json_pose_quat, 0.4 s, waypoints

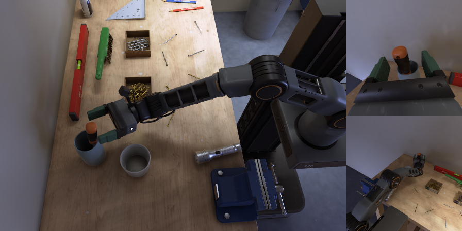R 91 -756 1055, 42 -90 12, -91 -42 0, 76. Camera 457 -586 1756, -49 7 -87, 7 100 4
{"arm": {"position": [0.091, -0.756, 1.055], "rotation": [0.402, 0.558, -0.356, 0.633], "gripper": 0.076}}

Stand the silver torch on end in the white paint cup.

{"arm": {"position": [0.076, -0.722, 1.070], "rotation": [0.401, 0.564, -0.350, 0.631]}}
